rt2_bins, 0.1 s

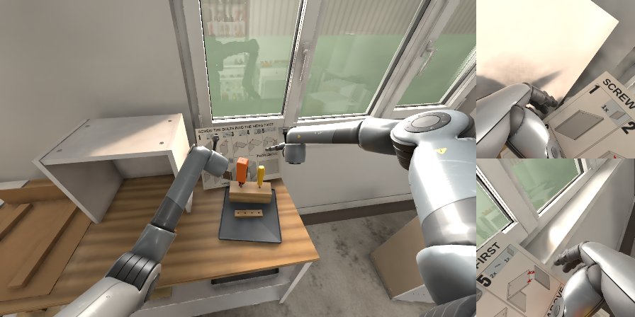R 774 -306 944, 74 42 -53, 37 -91 -21, 96, tips 17 -11 122, 29 104 124, 6 105 125, -18 105 121. L 755 29 946, 78 -34 -52, -27 -94 21, 96, tips 17 12 122, 29 -104 124, 6 -105 124, -18 -105 121. Base. Head -9 39. Camera 135 -13 1429, 77 -12 -63, -15 -99 0

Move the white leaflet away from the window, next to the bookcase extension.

0 132 127 126 129 128 128 0 128 128 128 128 128 128 128 128 128 128 128 128 131 130 127 129 128 127 0 128 128 128 128 128 128 128 128 128 128 128 128 128 128 128 128 128
